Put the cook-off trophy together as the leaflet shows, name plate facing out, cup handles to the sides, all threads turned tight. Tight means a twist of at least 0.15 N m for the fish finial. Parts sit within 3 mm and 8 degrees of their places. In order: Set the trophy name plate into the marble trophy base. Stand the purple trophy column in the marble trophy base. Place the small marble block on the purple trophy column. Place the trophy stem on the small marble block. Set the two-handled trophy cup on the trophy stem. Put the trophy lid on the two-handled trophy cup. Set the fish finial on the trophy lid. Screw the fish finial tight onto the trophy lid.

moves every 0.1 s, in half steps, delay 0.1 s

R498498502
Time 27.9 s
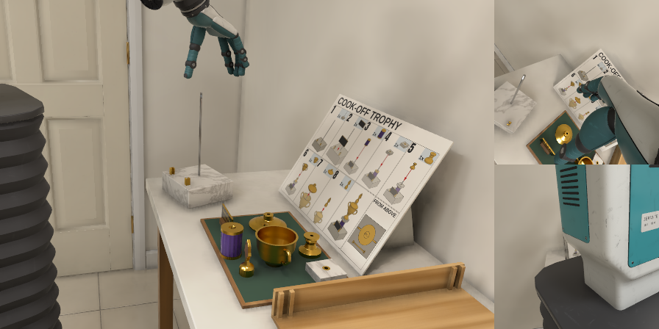C520 R486539503500600500575500566096t515488623i521606624m504606625r487607622l472604602e452438426

hold
Ri501500500r500489501l500498501
Ri502500500m501500500r500458494l502476507
Rm502500500r502436467l506446496
Rm502500500r503448447l507438468
Ri501500500r502475456l504461454
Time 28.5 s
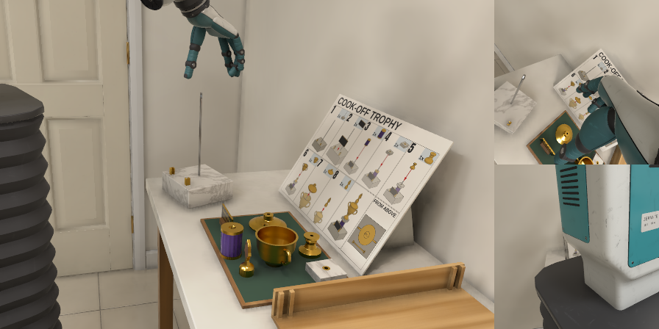C520 R486539503500600500575500566096t515488623i523605624m505606625r488564615l474579609e452438426

Rl502488462
hold
Rt500501500i500499500m500499500r500501495l501500494
R501494496502500498500t500512501i500485501m500488500
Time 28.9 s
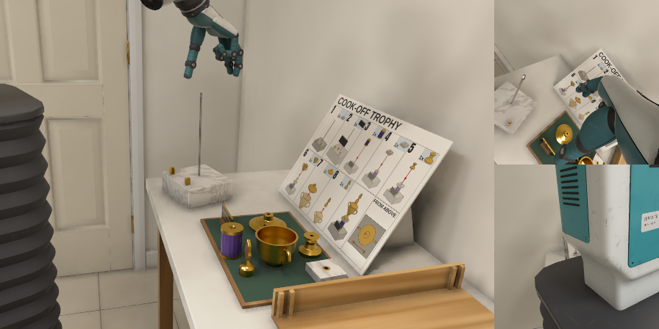C520 R486539503500600501575500566096t515488623i524605624m506606625r490539571l479539562e452438426

R509492488508500500500i500485501l500500499
R516492481513500499500t500515501i500487500m500488500
R517494479515502499500t500513500i500489500m500488500
R515496479515502499500t500514500i500488500m500488500
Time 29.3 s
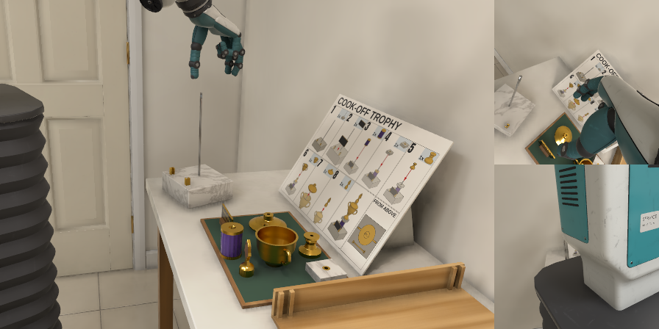C520 R488538501500600505575496566077t515500624i524590625m506594625r490540567l479539560e455443418

R512498482513502499500t500513500i500488500m500488500
R512500484513502499500t500512500i500488500m500488500
R512500484513502499500t500510500i500488500m500488500
R512502484513502499500t500509500i500495500m500488500
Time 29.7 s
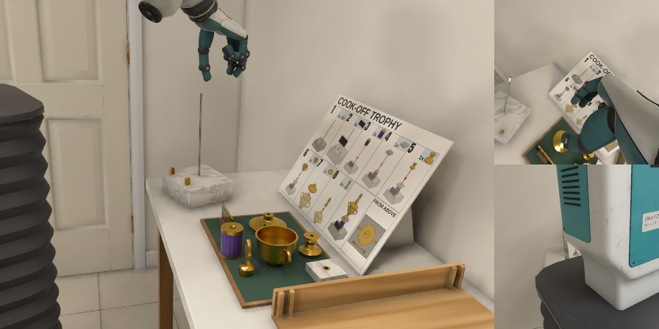C520 R492538497501599515576490564047t515516624i524576625m506580625r490540567l479539560e458454404

R510504484513502499500t500504500i500495500m500495500
R507506485513504499500t500503500m500495500
R505508487513504499500t500499500i500499500m500499500
R505508489513504499500t501511498i499495499m500493498r500500498l500500499
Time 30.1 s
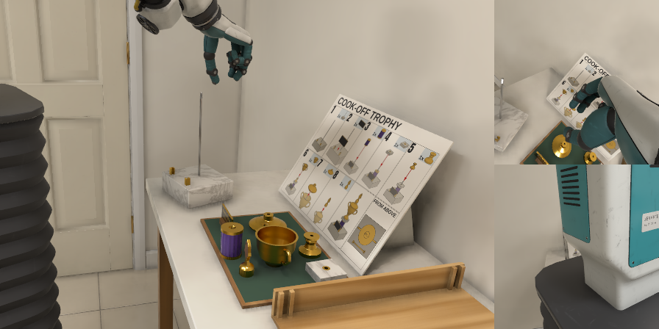C520 R494539494502597524577483562030t515524624i524568626m506570625r490540567l479539560e460470392

R505510489513504499500t500501500i500499500m500499500r500500499l501500500
R504510491512504501500t501511497i500494498m500494498r500500498l500500499
R502512492510504500500t499497501i501502501m500502501r500500501l500500501
R501514494510504500500
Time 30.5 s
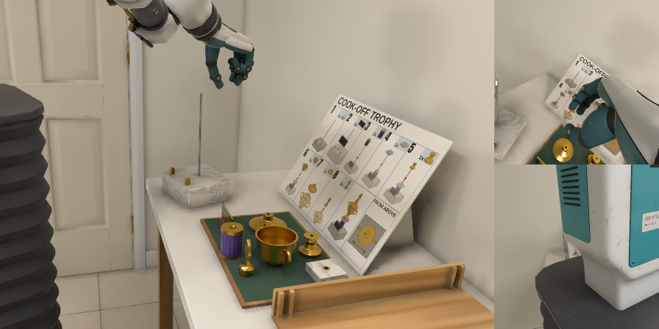C520 R495541491503595532578478558021t515529624i523565625m506565625r490540565l479539559e458487383

R499514496510504500500i500504501r500500501
R497516497512504501500i500501500
R496516499512504501500t500499500
R494516501510504500500
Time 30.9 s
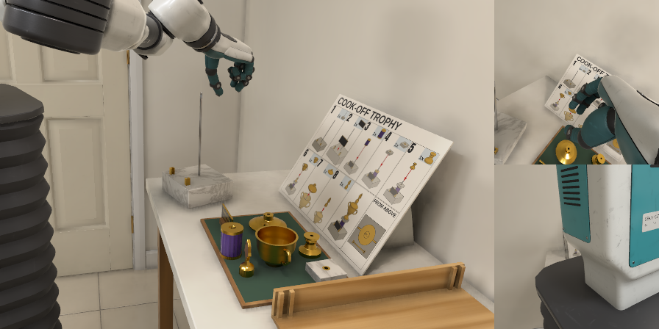C520 R496544490503592539580474554025t515527625i524567626m506567625r490540566l478539560e455506379

R493516505510504500500
R492518507510504502500
R492518507510506502500
R490518506510506502500e470566506
